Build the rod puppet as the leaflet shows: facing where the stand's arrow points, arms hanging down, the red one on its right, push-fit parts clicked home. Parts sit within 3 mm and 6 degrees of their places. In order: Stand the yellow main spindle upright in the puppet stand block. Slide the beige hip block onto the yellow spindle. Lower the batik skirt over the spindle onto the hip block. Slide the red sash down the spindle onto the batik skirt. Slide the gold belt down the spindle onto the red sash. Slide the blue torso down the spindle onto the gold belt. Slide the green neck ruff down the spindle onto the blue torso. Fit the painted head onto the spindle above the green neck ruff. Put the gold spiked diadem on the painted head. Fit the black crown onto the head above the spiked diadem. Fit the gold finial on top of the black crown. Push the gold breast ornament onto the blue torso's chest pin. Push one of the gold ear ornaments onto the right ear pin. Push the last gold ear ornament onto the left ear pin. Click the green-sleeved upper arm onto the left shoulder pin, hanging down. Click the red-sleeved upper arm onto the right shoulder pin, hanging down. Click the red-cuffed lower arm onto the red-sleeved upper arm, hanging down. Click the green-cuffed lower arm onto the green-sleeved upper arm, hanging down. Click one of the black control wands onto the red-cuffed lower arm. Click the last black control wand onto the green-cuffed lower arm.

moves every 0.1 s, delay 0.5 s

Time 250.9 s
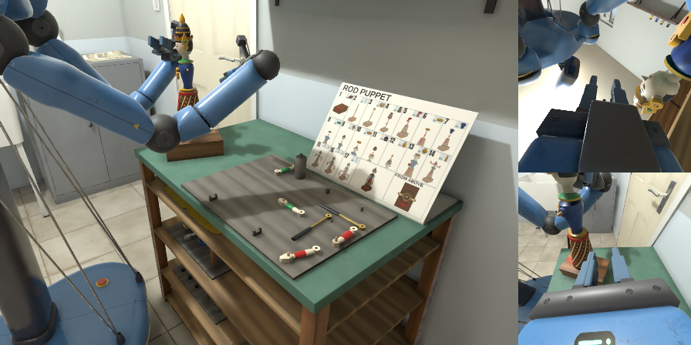C526 R478560532450537578577478560028e442574456 L419531550489467406599500488028e376595561

R522516497492498486500
R521516496492497486500
R519515495492496486500
R518516494492495487500
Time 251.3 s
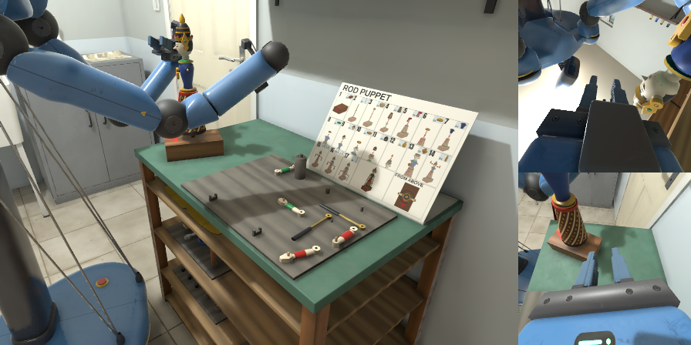C526 R487568531457558569569472567028e446565460 L419531550489467406599500488028e376595561

R516516493493495488500
R515515492493494488500
R513516489492492489500
R510515488492491490506
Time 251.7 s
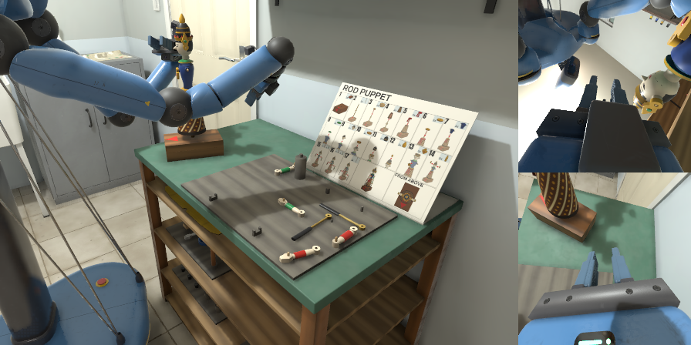C526 R497575530468574559559467574028e449559462 L419531550489467406599500488028e376595561

R508514487493490491500
R507514486493489491500
R506514485493488491500
R504514485493487492500
